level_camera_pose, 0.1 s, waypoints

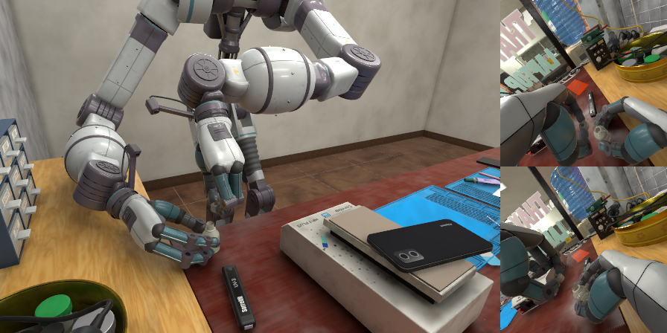R -77 341 457, 90 41 15, 16 0 -99, 26, tips 22 34 153, 34 80 155, 9 80 154. L -50 282 467, 3 100 -5, -49 6 87, 6, tips 24 -38 133, 27 -73 136, 8 -55 83. Camera 365, 1 38 92, 100 -2 0
R481585364590541515516500401026t500500500i500500500m500500500 L488570367503600495451506587006t500500500i500500500m500500500

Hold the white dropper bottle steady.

R481586364590541514516500401011t501516496i499492497m500492497 L487571367503600495451505587000t501497499i501504498
